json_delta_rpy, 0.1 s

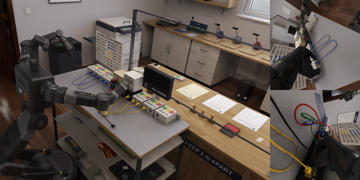R 650 -209 908, 65 7 -75, -7 100 4, 7, tips 11 31 124, 18 59 126, 7 45 63, -10 43 56, -22 42 50. L 504 399 1075, 35 0 -94, 0 100 0, 20, tips 15 -22 125, 15 -71 126, 6 -43 74, -10 -40 66, -21 -39 59. Base. Camera -505 -1516 1941, 61 62 -49, 74 -67 9

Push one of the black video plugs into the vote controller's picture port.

{"right": {"position": {"x": 2.1, "y": -0.2, "z": -0.2}, "grip": 0.00}}
